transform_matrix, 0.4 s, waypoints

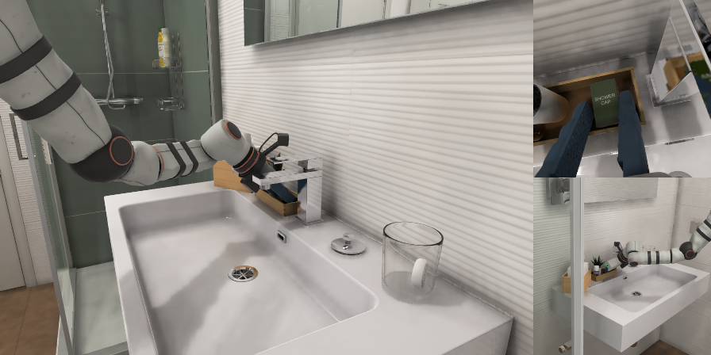R 556 -393 898, 46 -54 -71, -68 -72 11, 37. Camera -190 -595 1170, 91 31 -28, 32 -95 -1
matrix: 0.567 -0.684 0.459 0.556 -0.435 -0.722 -0.539 -0.393 0.700 0.106 -0.706 0.898; gripper: 0.037

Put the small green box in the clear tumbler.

matrix: 0.565 -0.684 0.461 0.558 -0.434 -0.722 -0.539 -0.396 0.702 0.105 -0.705 0.892; gripper: 0.038
